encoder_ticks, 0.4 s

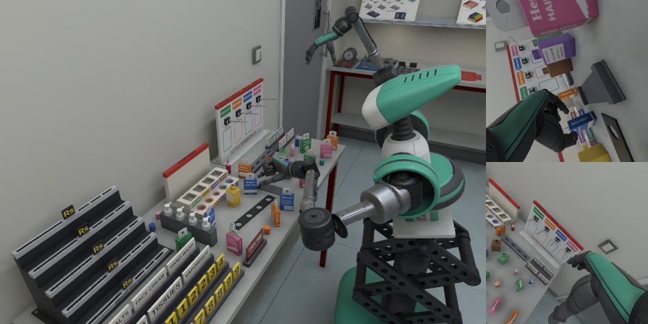R joints 163 67 -90 83 96 -109 17, 444 -399 1237, 0 0 -100, 100 0 0, 96, tips 15 -12 123, 21 106 124, 4 106 125, -13 107 122, -28 104 102. L joints 92 45 -87 127 11 -67 6, 580 57 885, 83 36 -43, -39 92 2, 24, tips 15 -20 124, 15 -74 126, 6 -43 74, -10 -40 66, -22 -39 59. Torso joints 137. Base. Camera 222 1205 1675, 30 -81 -51, -94 -34 -3
3898,2808,1028,2994,3139,803,2245,96,15,-12,123,21,106,124,4,106,125,-13,107,122,-28,104,102,3095,2558,1055,3492,2171,1284,2114,24,15,-20,124,15,-74,126,6,-43,74,-10,-40,66,-22,-39,59,137,0,0,2048

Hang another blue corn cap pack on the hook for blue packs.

3898,2808,1028,2994,3139,803,2246,96,15,-12,123,21,106,124,4,106,125,-13,107,122,-28,104,102,3105,2529,1076,3572,2192,1173,2119,24,15,-20,124,15,-74,125,6,-44,74,-10,-40,66,-21,-39,59,137,0,0,2048
